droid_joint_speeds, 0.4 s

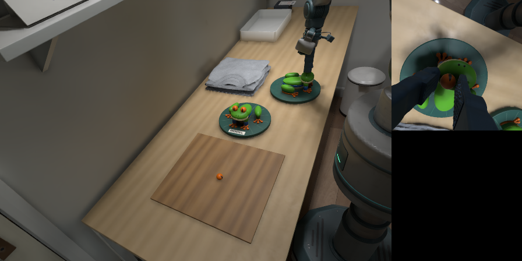R joints 60 41 107 9 42 -63, 296 -417 116, 1 18 -98, 8 98 18, 28. Torso joints 268. Base. Camera 302 673 748, 38 -65 -66, -92 -35 -18

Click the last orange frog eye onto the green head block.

[-0.25, -0.28, 0.24, -0.04, 0.04, -0.07, 0.69, 0.000, 0.000, 0.000, 0.000]
